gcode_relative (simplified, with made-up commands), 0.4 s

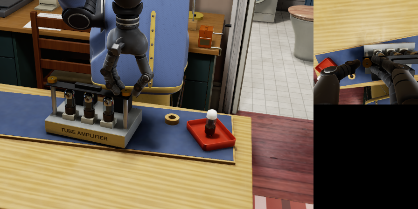R 683 -17 192, -1 1 -100, -38 -93 -1, 28, tips 0 -26 177, 15 25 178, -15 25 179. Camera 1725 33 725, -87 3 -49, 1 100 5

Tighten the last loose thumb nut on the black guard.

G91 G1 X-2.1 Y0.3 Z0.0 A0.0 B-0.7 C44.4 S28.4
